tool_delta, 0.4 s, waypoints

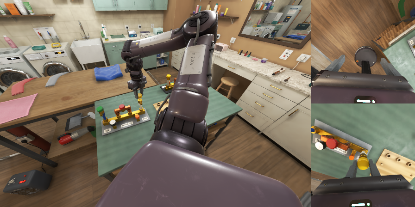R -105 429 525, 0 100 -1, 61 0 79, 35. L -425 281 -39, 0 100 0, 34 0 94, 110. Base. Head -70 44. Camera 615, 0 69 72, 100 0 0

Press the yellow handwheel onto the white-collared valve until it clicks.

R500500518499500500465 L500499500500500500500 B500500500
